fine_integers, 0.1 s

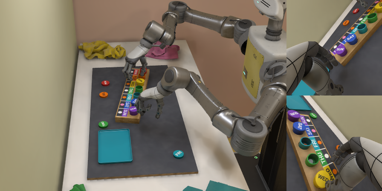R 647 -104 92, -1 0 -100, 91 41 -1, 49, tips 13 18 134, 26 83 136, 7 84 135, -11 43 71. L 610 212 92, 0 0 -100, -88 48 0, 49, tips 13 -18 134, 25 -84 136, 7 -84 136, -11 -44 71. Base. Camera 748 1506 1015, -7 -84 -54, -100 8 0
64660,-10405,9219,-17041,-26310,65,4891,1327,1811,13384,2565,8284,13557,711,8360,13523,-1072,4341,7108,60978,21166,9239,-16046,26970,-17,4906,1327,-1844,13433,2545,-8368,13574,668,-8373,13590,-1085,-4383,7119,0,0,0

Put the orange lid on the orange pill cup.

68906,-9171,9114,-17075,-26340,2,4915,1290,1743,13461,2561,8371,13552,728,8374,13514,-1071,4340,7118,58481,25963,9120,-15698,27191,-18,4894,1309,-1843,13432,2550,-8397,13588,668,-8326,13524,-1083,-4382,7129,-6,-6,-1
